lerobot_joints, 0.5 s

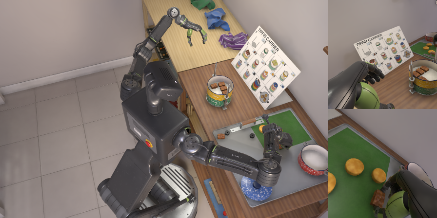R joints 106 70 -125 105 52 -59 81, 500 -421 849, -1 0 -100, 86 -51 -1, 20, tips 15 23 124, 15 72 125, 7 44 70, -10 40 62, -21 39 56. L joints 76 41 -33 57 97 -90 -19, 587 278 1069, -14 -44 -89, -77 62 -18, 60, tips 15 -9 125, 21 -85 125, 4 -84 125, -12 -85 122, -27 -87 109. Torso joints 366. Base. Camera -470 -662 2286, 38 47 -80, 74 -67 -4
{"right_j1.pos": 106.5, "right_j2.pos": 70.2, "right_j3.pos": -125.0, "right_j4.pos": 104.6, "right_j5.pos": 52.0, "right_j6.pos": -58.5, "right_j7.pos": 80.9, "right_grip.pos": 20, "right_thumb_x.pos": 15.0, "right_thumb_y.pos": 23.0, "right_thumb_z.pos": 124.5, "right_index_x.pos": 15.3, "right_index_y.pos": 71.6, "right_index_z.pos": 125.4, "right_middle_x.pos": 6.6, "right_middle_y.pos": 43.8, "right_middle_z.pos": 70.0, "right_ring_x.pos": -9.6, "right_ring_y.pos": 40.0, "right_ring_z.pos": 62.3, "right_little_x.pos": -21.2, "right_little_y.pos": 39.4, "right_little_z.pos": 56.0, "left_j1.pos": 75.9, "left_j2.pos": 41.3, "left_j3.pos": -33.5, "left_j4.pos": 57.4, "left_j5.pos": 97.2, "left_j6.pos": -90.4, "left_j7.pos": -19.5, "left_grip.pos": 63, "left_thumb_x.pos": 15.1, "left_thumb_y.pos": -9.3, "left_thumb_z.pos": 124.5, "left_index_x.pos": 20.9, "left_index_y.pos": -84.8, "left_index_z.pos": 125.4, "left_middle_x.pos": 4.1, "left_middle_y.pos": -84.4, "left_middle_z.pos": 125.4, "left_ring_x.pos": -12.4, "left_ring_y.pos": -85.1, "left_ring_z.pos": 121.6, "left_little_x.pos": -27.2, "left_little_y.pos": -86.6, "left_little_z.pos": 109.4, "t1.pos": 366.0, "forward.pos": 0.0, "left.pos": 0.0, "turn_left.pos": 0.0}

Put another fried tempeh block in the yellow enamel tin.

{"right_j1.pos": 109.5, "right_j2.pos": 63.0, "right_j3.pos": -119.1, "right_j4.pos": 109.7, "right_j5.pos": 57.1, "right_j6.pos": -69.8, "right_j7.pos": 85.6, "right_grip.pos": 5, "right_thumb_x.pos": 15.1, "right_thumb_y.pos": 29.5, "right_thumb_z.pos": 123.5, "right_index_x.pos": 16.0, "right_index_y.pos": 64.9, "right_index_z.pos": 124.3, "right_middle_x.pos": 6.6, "right_middle_y.pos": 43.9, "right_middle_z.pos": 64.2, "right_ring_x.pos": -9.5, "right_ring_y.pos": 41.0, "right_ring_z.pos": 57.7, "right_little_x.pos": -20.9, "right_little_y.pos": 41.3, "right_little_z.pos": 51.9, "left_j1.pos": 75.9, "left_j2.pos": 41.3, "left_j3.pos": -33.5, "left_j4.pos": 57.4, "left_j5.pos": 97.2, "left_j6.pos": -90.4, "left_j7.pos": -19.5, "left_grip.pos": 63, "left_thumb_x.pos": 14.8, "left_thumb_y.pos": -9.3, "left_thumb_z.pos": 124.5, "left_index_x.pos": 20.9, "left_index_y.pos": -85.2, "left_index_z.pos": 125.1, "left_middle_x.pos": 4.1, "left_middle_y.pos": -84.6, "left_middle_z.pos": 125.3, "left_ring_x.pos": -12.5, "left_ring_y.pos": -85.5, "left_ring_z.pos": 121.6, "left_little_x.pos": -27.2, "left_little_y.pos": -86.4, "left_little_z.pos": 109.5, "t1.pos": 366.0, "forward.pos": 0.0, "left.pos": -0.2, "turn_left.pos": 0.0}
